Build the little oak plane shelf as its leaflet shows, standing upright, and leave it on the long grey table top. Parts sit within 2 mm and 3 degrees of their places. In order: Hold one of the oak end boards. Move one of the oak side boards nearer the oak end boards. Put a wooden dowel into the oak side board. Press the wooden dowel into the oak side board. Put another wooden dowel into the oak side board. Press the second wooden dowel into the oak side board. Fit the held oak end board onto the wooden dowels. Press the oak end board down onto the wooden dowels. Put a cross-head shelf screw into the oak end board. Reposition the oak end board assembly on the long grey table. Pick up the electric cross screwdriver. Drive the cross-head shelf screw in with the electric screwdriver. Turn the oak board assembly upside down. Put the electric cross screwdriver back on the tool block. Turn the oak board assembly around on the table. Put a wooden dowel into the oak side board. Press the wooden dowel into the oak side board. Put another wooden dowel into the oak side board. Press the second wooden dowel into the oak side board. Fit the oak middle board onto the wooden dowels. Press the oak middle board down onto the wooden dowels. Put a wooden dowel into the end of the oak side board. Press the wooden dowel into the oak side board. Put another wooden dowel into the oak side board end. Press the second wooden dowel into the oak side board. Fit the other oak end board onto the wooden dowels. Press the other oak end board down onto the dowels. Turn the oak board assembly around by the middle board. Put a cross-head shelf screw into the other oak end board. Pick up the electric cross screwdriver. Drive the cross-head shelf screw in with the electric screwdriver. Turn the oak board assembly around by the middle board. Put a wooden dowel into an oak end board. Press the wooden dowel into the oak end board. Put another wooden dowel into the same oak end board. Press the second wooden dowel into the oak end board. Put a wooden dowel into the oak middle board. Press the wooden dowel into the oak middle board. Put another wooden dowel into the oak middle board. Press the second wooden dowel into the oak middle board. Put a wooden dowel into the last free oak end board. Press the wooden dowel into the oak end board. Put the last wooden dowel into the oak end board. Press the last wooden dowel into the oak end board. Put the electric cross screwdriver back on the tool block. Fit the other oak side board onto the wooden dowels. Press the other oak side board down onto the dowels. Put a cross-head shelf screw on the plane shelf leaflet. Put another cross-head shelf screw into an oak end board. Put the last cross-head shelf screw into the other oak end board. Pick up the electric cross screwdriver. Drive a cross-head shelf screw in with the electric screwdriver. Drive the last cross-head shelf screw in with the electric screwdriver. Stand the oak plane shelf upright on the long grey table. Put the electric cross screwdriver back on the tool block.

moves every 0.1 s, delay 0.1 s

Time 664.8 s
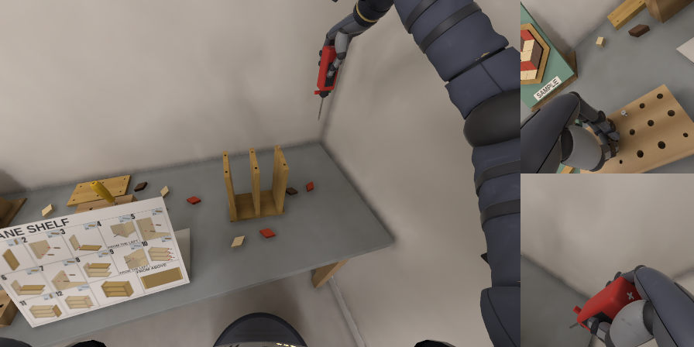C547 R550546392500600500476500597034t525529622i523579625m504578625r488565620l473573609e590536307 L297653264499600500534500406000t515462624i524449626m506447625r490459564l479461558e368575208 E500547

hold
hold
hold
hold
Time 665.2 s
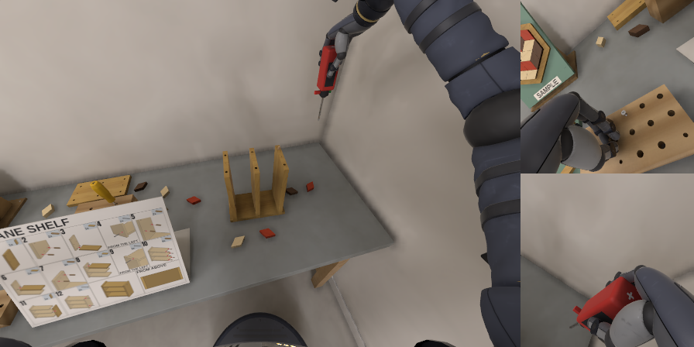C547 R550546392500600500476500597034t525529622i523579625m504578625r488565620l473573609e590536307 L297653264499600500534500406000t515462624i524449626m506447625r490459564l479461558e368575208 E500547

hold
hold
hold
hold
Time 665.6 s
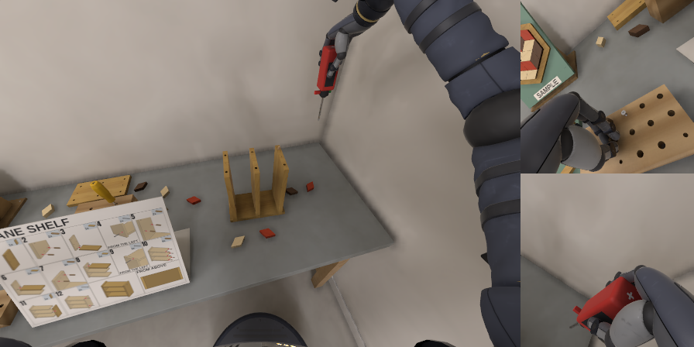C547 R550546392500600500476500597034t525529622i523579625m504578625r488565620l473573609e590536307 L297653264499600500534500406000t515462624i524449626m506447625r490459564l479461558e368575208 E500547

hold
hold
hold
L500495499
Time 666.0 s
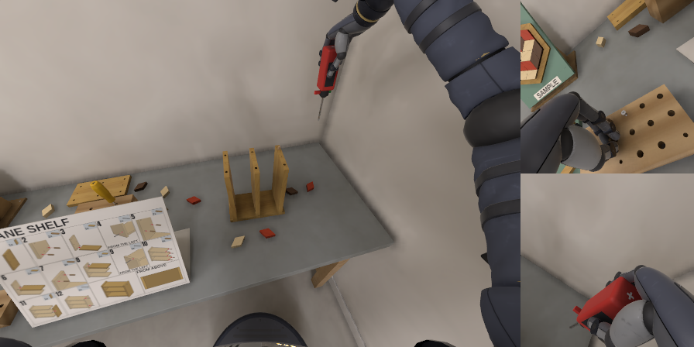C547 R550546392500600500476500597034t525529622i523579625m504578625r488565620l473573609e590536307 L297653264499600500534500406000t515462624i524449626m506447625r490459564l479461558e368575208 E500547

L500491499
L501490500
L501489500
L500484499
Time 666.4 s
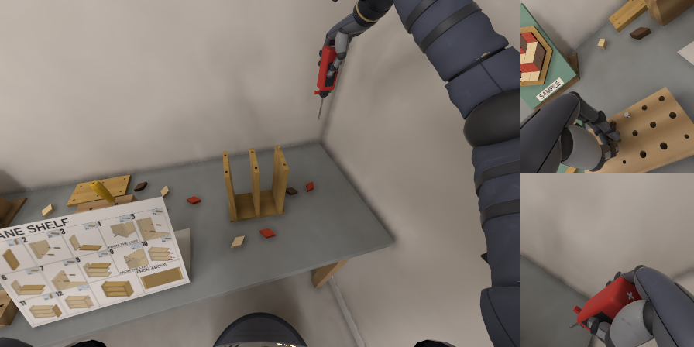C547 R550546392500600500476500597034t525529622i523579625m504578625r488565620l473573609e590536307 L297650264499600500534500406000t515462624i524449626m506447625r490459564l479461558e368573207 E500547

L501478501
L505470511500503499500
L509464522500507499500
L513463533500510500500
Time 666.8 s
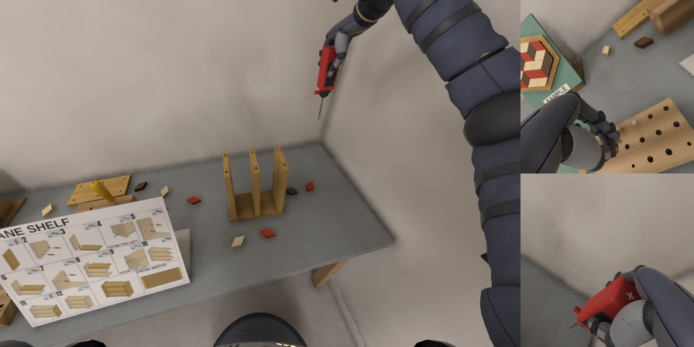C547 R550546392500600500476500597034t525529622i523579625m504578625r488565620l473573609e590536307 L298641265500600500533500405000t515462624i524449626m506447625r490459564l479461558e368567205 E500547

L515466539500512500500
L516467542500513500500
L516467541500513500500
L516467540500512499500
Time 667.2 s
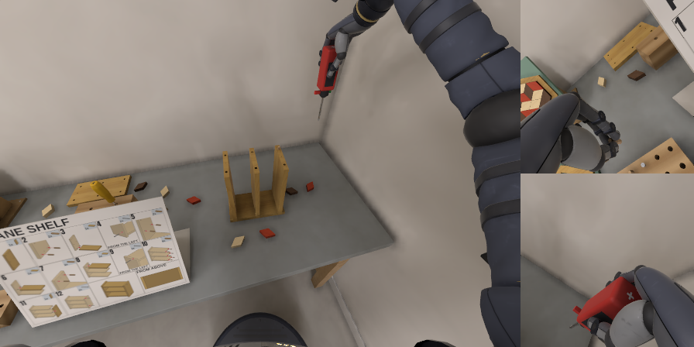C547 R550546392500600500476500597034t525529622i523579625m504578625r488565620l473573609e590536307 L304625282499600500516500401000t515462624i524449626m506447625r490459564l479461558e365561209 E500547

L516467540500512499500
L516467541500513500500
L517467541500513500500
L518468541500512500500
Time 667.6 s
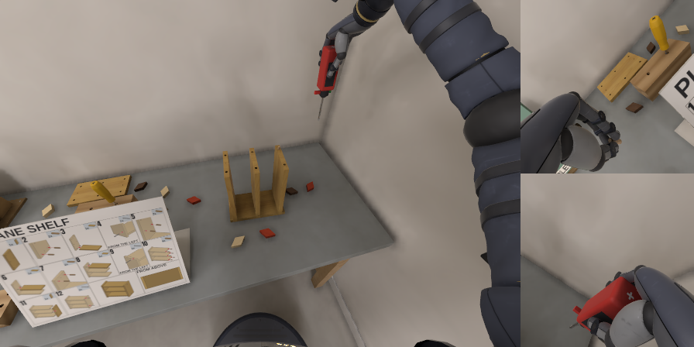C547 R550546392500600500476500597034t525529622i523579625m504578625r488565620l473573609e590536307 L311610300500600500497500400000t515462624i524449626m506447625r490459564l479461558e362557220 E500547

L520469539500511500500
L528471536500510500500
L536475532500508500500
L543481526500506500500
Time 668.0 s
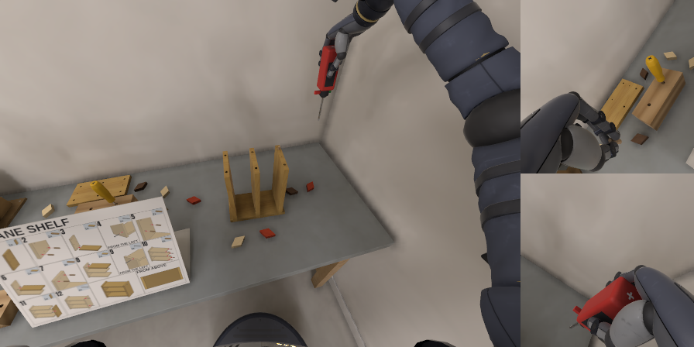C547 R550546392500600500476500597034t525529622i523579625m504578625r488565620l473573609e591536307 L321597317500600500479500402000t515462624i524449626m506447625r490459564l479461558e361553232 E500547

L548486521501504500500
L550490517501503500500
L552492514500502499500
L553493514500502499500
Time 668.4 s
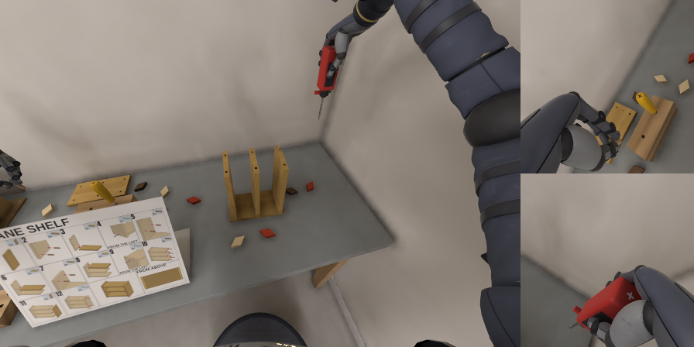C547 R550546392500600500476500597034t525529622i523579625m504578625r488565620l473573609e590536307 L341590328499600500472500404000t515462624i524449626m506447625r490459564l479461558e361553233 E500547

L552493514
L552493514500501500500
L553492514500502500500
L553492514
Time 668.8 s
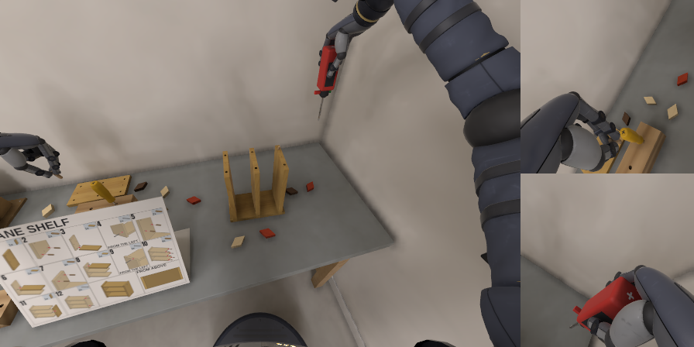C547 R550546392500600500476500597034t525529622i523579625m504578625r488565620l473573609e590536307 L365587334499600500470499404000t515462624i524449626m506447625r490459564l479461558e361552234 E500547

L552493515500501499500
L552493515500502499500
Re500500499 L553493514e503492525
L553492514500501500500
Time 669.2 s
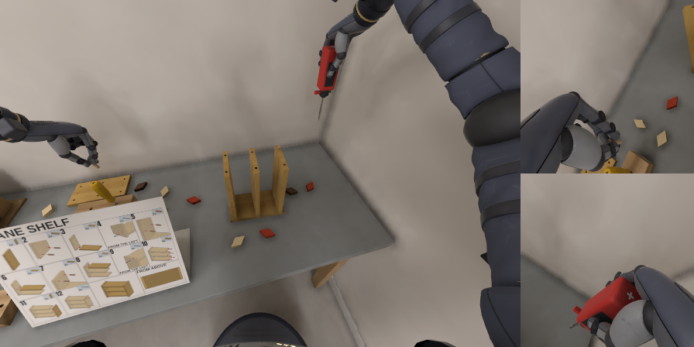C547 R550546392500600500476500597034t525529622i523579625m504578625r488565620l473573609e590536307 L388584341500600500468500405000t515462624i524449626m506447625r490459564l479461558e361550243 E500547

L552491514501502500500
L552494513
L552493514500501500500
L552493514500502500500
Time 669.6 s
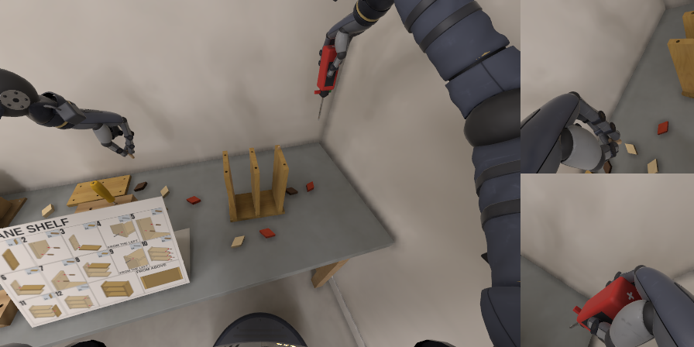C547 R550546392500600500476500597034t525529622i523579625m504578625r488565620l473573609e590536307 L411581348499600500466500406000t515462624i524449626m506447625r490459564l479461558e364546256 E500547

L553493514e517486537
L554494512e520485537
L554495510e522487536
L554497506t501499500r500500499e525488535
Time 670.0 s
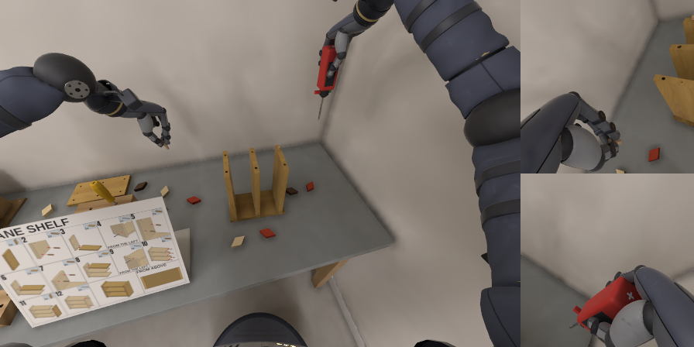C547 R550546392500600500476500597034t525529622i523579625m504578625r488565620l473573609e590536307 L435578354499600500464500407000t515462624i524449626m506447625r490459564l479461558e372540273 E500547

L554499503e526490533
L554502500501499499500e529491532
L555504498500498499500e531491531
L555505497500497500500e535491531
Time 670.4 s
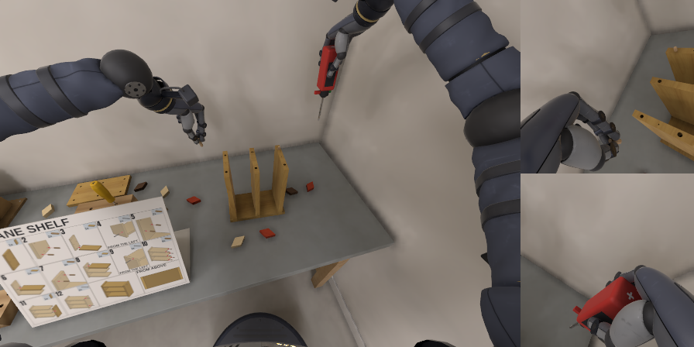C547 R550546392500600500476500597034t525529622i523579625m504578625r488565620l473573609e590536307 L459578356500600500465500406000t515463624i524449626m506447625r490459563l479461558e383536288 E500547

L554505496500497500500e539492530
L554505496500497500500t501498499e540493527
L554505496501497500500e543494525
L555505496501498500500e546496523
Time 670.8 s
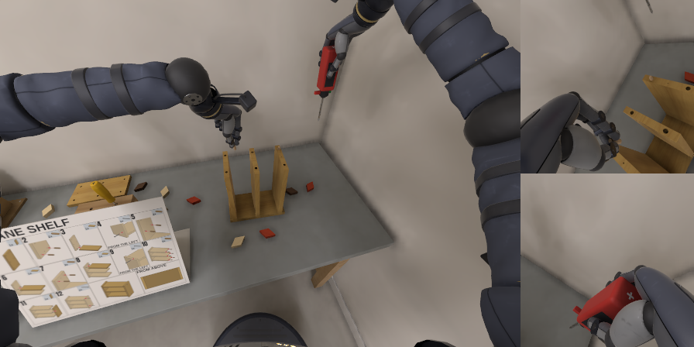C547 R550546392500600500476500597034t525529622i523579625m504578625r488565620l473573609e590536307 L483580355500600499469499405000t515463624i524449626m506447625r490459563l479461558e400532301 E500547

L555505496500498500500t500498500e550498521
L555505496500497499500e551497517
L551507496
L534517497501499500500
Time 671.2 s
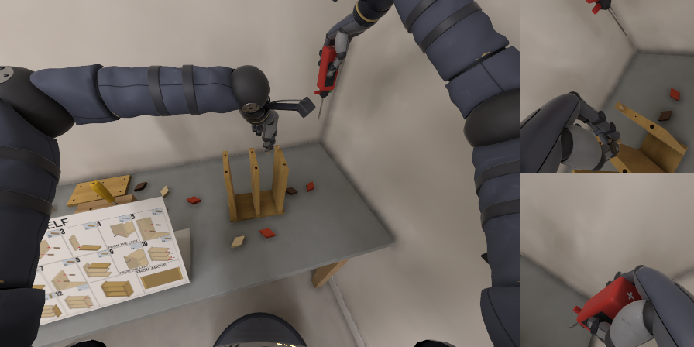C547 R550546392500600500476500597034t525529622i523579625m504578625r488565620l473573609e590536307 L508583353500600499473499404000t515463624i524449626m506447625r490459563l479461558e422530311 E500547

L516525498
L504518499
L499506500
hold
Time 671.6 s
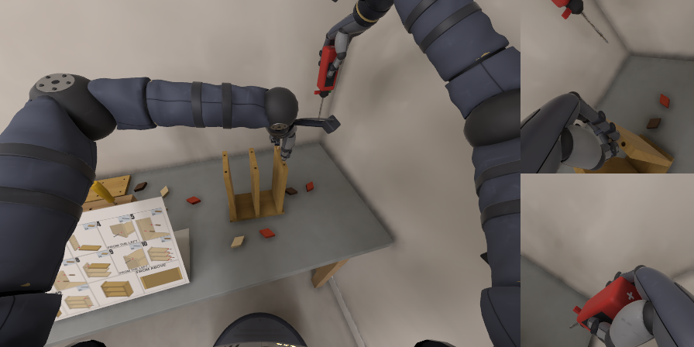C547 R549546392500600500476500597034t525529622i523579625m504578625r488565620l473573609e590536307 L518591353499600500474500403000t515462624i524449626m506447625r490459563l479461558e432534313 E500547

hold
hold
hold
L499501498500499500500
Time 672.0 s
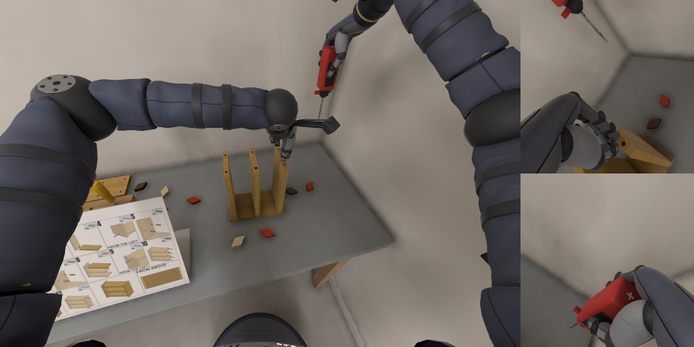C547 R549546392500600500476500597034t525529622i523579625m504578625r488565620l473573609e590536307 L518591353500600500474500403000t515462624i524449626m506447625r490459563l479461558e432534314 E500547

L500502497
hold
hold
hold
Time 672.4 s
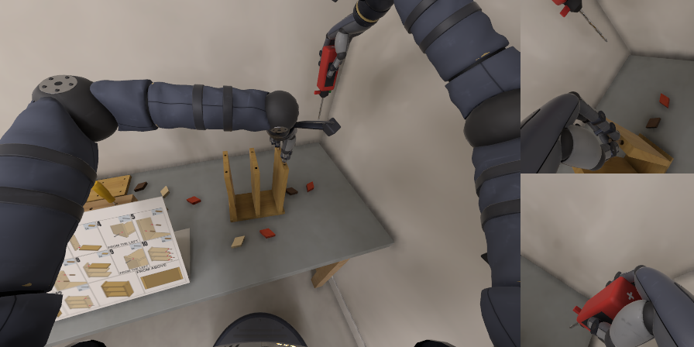C547 R550546392500600500476500597034t525529622i523579625m504578625r488565620l473573609e590536307 L518592352500600500475500403000t515462624i524449626m506447625r490459563l479461558e432535314 E500547

hold
L499500499
L499500498
L500501498
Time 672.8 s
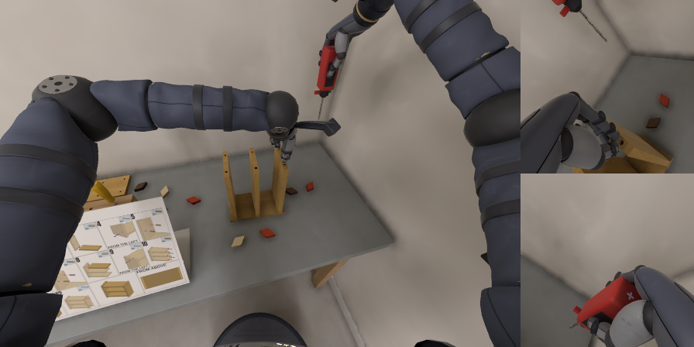C547 R550546392500600500476500597034t525529622i523579625m504578625r488565620l473573609e590536307 L518592352500600500475500403000t515462624i524449626m506447625r490459563l479461558e432535314 E500547

L500502499
L500503499
L500503500
L500502501
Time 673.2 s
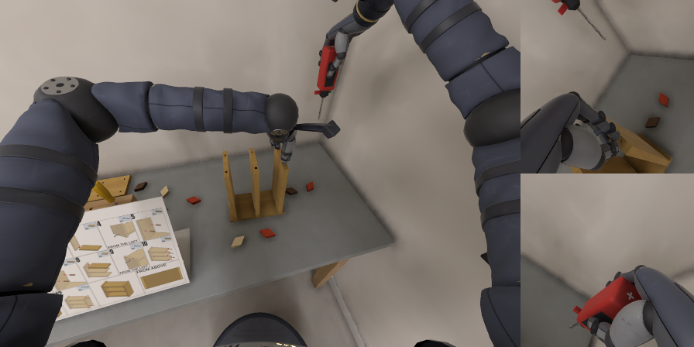C547 R550546392500600500476500597034t525529622i523579625m504578625r488565620l473573609e590536307 L518593352500600500475500403000t515462624i524449626m506447625r490459563l479461558e432535314 E500547

L501501501
L501501500
L501502500
Lm500501500
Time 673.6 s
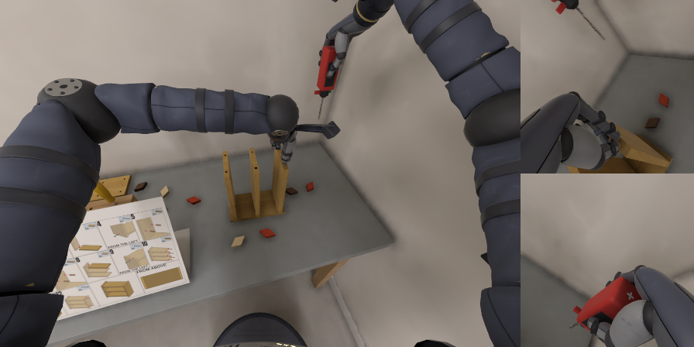C547 R550546392500600500476500597034t525529622i523579625m504578625r488565620l473573609e590536307 L519593352500600500475500403000t515462624i524449626m506447625r490459563l479461558e433536314 E500547

hold
L499500499
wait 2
Lt500499500i500501500
Lt500501500i500499500m500499500
Lt500502500i500498500m500498500
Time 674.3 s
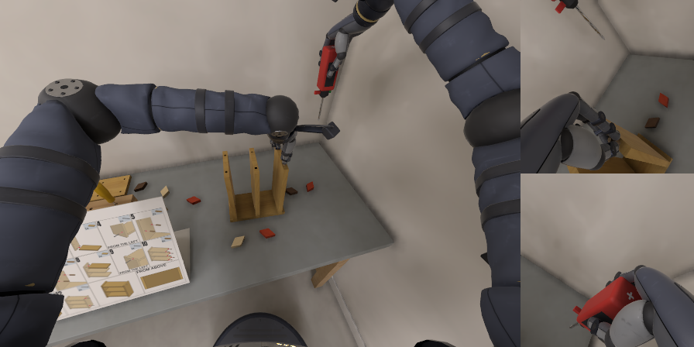C547 R550546392500600500476500597034t525529622i523579625m504578625r488565620l473573609e590536307 L519594352500600500475500403000t515462624i524449626m506446625r490459563l479461558e433536314 E500547

Lt500504500i500496500m500496500
Lt500505500i500495500m500495500
Lt500505500i500489499m500493500r500500501l500500501
Lt500503500i500491500m500495500r500500502
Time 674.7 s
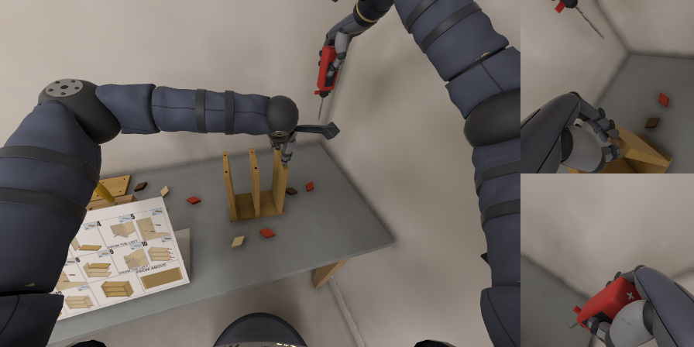C547 R550546392500600500476500597034t525529622i523579625m504578625r488565620l473573609e590536307 L518594352500600500475500403008t515467624i524445626m506442625r490459563l479461558e433536314 E500547

Lt500501500i500495500l500500501
Lr500500502
Ll501500501
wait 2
L501494502498500500500
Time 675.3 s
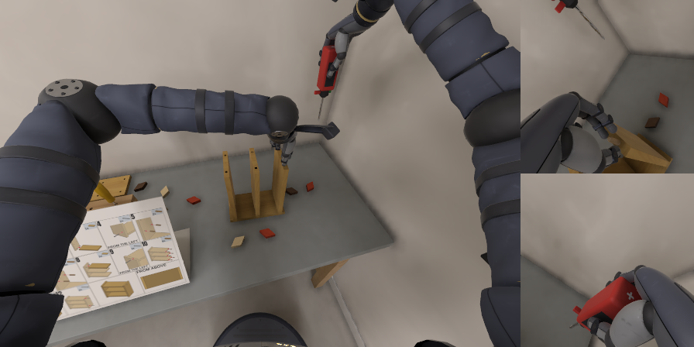C547 R550546392500600500476500597034t525529622i523579625m504578625r488565620l473573609e590536307 L518594352500600500475500403016t515469624i524438625m506438625r490459566l479461559e433536314 E500547

L501489505496500501500
L502491508495500502500
L502497510494500502500
L502503508494500501500
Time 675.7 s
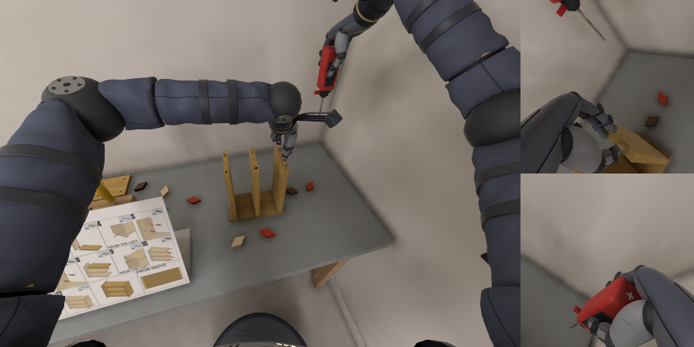C547 R550546392500600500476500597034t525529622i523579625m504578625r488565620l473573609e590536307 L519591355498600494475493403016t515469624i524438625m506438625r490459566l479461560e435535314 E500547

L501506504e505502501
L500508502499500500500e501501500
L499510501
L499513501
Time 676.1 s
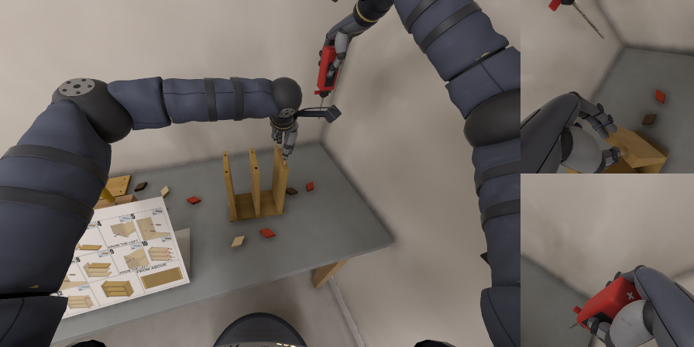C547 R550546392500600500476500597034t525529622i523579625m504578625r488565620l473573609e590536307 L520592357497599489475489404017t515470624i524438625m506438625r490459566l479461560e437536315 E500547

L499516501
L499519501t501498500
L498521502
L498523502
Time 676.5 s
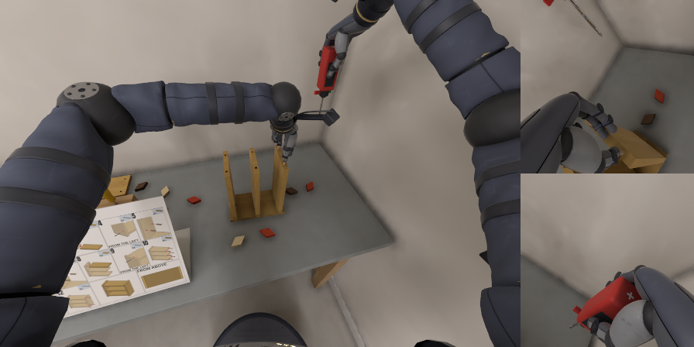C547 R550546392500600500476500597034t525529622i523579625m504578625r488565620l473573609e591536308 L520594358498599489475489404017t514469624i524438625m506438625r490459566l479461560e437537316 E500547

L498526502
L498528503
L498530504t502498501
L498529503t503498501
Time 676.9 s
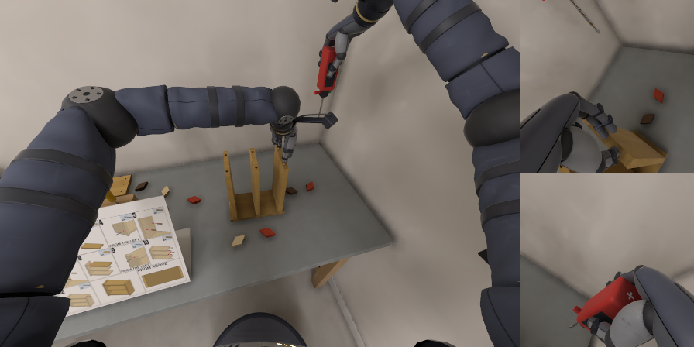C547 R550546392500600501476499597034t525529622i523579625m504578625r488565620l473573609e591536309 L520596358498599489475489404016t514469624i524438625m506438625r490459566l479461560e438539317 E500547

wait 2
Lt504498502
hold
Lt504497502
hold
Lt505498501
hold
